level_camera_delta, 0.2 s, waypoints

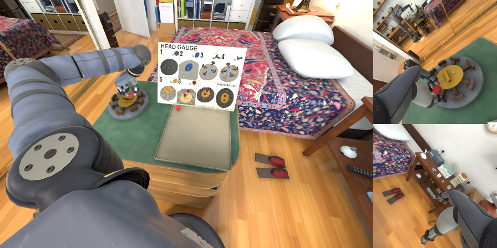R 476 259 163, 0 100 0, 97 0 23, 96, tips 15 -12 123, 21 106 124, 4 106 125, -13 107 122, -28 104 102. L -268 445 564, 0 100 0, 99 0 -10, 18, tips 15 -29 124, 24 -62 126, 6 -62 125, -11 -43 56, -22 -42 51. Base. Camera 553, 0 77 64, 100 0 0

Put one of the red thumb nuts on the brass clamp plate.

R500500499 L486499521500469500485t502488497i499507498m500504498r500500500l500500500 B500500500
